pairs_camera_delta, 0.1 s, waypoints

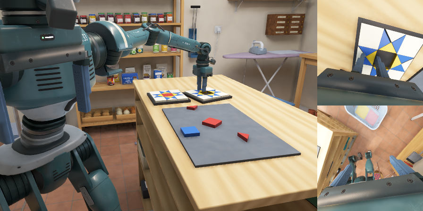R -151 15 338, 2 94 33, -54 29 -79, 110. L 228 -90 1289, 2 94 33, 46 29 -84, 31. Base. Camera 376, -2 -94 -33

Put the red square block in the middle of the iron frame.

L: position x=+0 y=-8 z=-3 rotation rx=+0.4 ry=-0.1 rz=-0.1 | base forward=+0 left=+0 turn_left=+0.0
